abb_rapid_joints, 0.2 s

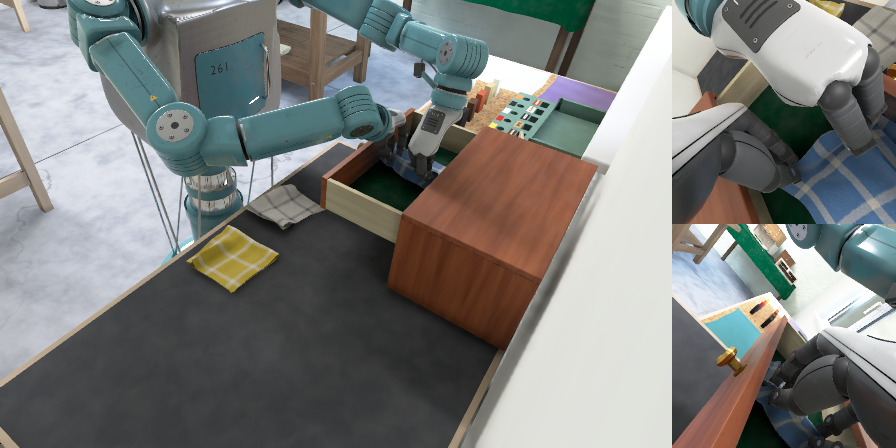R joints 77 16 -66 76 98 -57 -50, 533 65 156, 9 30 -95, -8 95 29, 0, tips 14 39 125, 22 54 126, 3 54 127. L joints 88 5 -61 44 77 -86 -53, 616 62 156, 3 29 -96, -6 95 29, 0, tips 14 -38 125, 21 -52 126, 4 -50 126. Torso joints 276. Base. Camera 926 -669 687, -43 61 -67, 78 62 6
T_ROB_R: MoveAbsJ [76.5,15.7,-65.8,76.1,98.2,-57.4,-49.6], vmax, fine, tool0;
T_ROB_R: g_MoveTo 0.0;
T_ROB_R: Set_thumb [13.5,39.2,124.7];
T_ROB_R: Set_index [22.2,54.2,125.7];
T_ROB_R: Set_middle [3.5,53.7,126.6];
T_ROB_L: MoveAbsJ [88.4,4.6,-61.4,44.0,76.7,-86.4,-52.6], vmax, fine, tool0;
T_ROB_L: g_MoveTo 0.0;
T_ROB_L: Set_thumb [14.3,-38.1,125.1];
T_ROB_L: Set_index [20.6,-52.5,126.1];
T_ROB_L: Set_middle [4.4,-50.2,125.6];
Set_torso [275.6];
Set_base [0.0,0.0,0.0];

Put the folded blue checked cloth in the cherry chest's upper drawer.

T_ROB_R: MoveAbsJ [76.6,15.9,-66.3,76.7,97.2,-57.1,-48.5], vmax, fine, tool0;
T_ROB_R: Set_thumb [16.5,55.1,119.2];
T_ROB_R: Set_index [20.7,44.1,121.6];
T_ROB_R: Set_middle [4.2,46.3,122.5];
T_ROB_L: MoveAbsJ [88.1,4.6,-61.1,43.9,76.9,-85.9,-53.3], vmax, fine, tool0;
T_ROB_L: Set_thumb [16.7,-54.9,119.2];
T_ROB_L: Set_index [19.7,-40.1,121.1];
T_ROB_L: Set_middle [4.7,-45.5,122.5];
